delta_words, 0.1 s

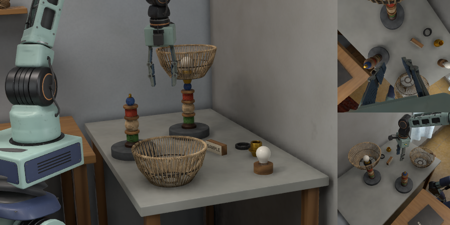R -33 343 1862, 2 99 10, 99 0 -15, 57. Base. Camera 1350, -1 24 97, 100 4 0

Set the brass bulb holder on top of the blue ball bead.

R right 51 down 6 near 11 tipaway 2 cw 6 tipright 1 B500500500
